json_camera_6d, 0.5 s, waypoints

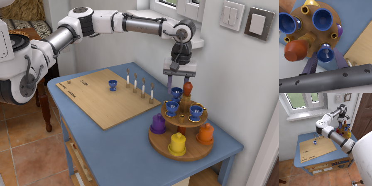R 138 -8 919, -3 85 52, -99 -10 12, 43. Base. Camera 644, 3 -86 -51
{"arm": {"position": [0.138, -0.008, 0.919], "rotation": [-0.153, 0.508, -0.848, -0.988, -0.105, 0.116], "gripper": 0.043}, "base": [0.000, 0.000, 0.000]}

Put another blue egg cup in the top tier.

{"arm": {"position": [0.138, 0.000, 0.924], "rotation": [-0.154, 0.508, -0.848, -0.988, -0.105, 0.116], "gripper": 0.034}, "base": [0.000, 0.000, 0.000]}
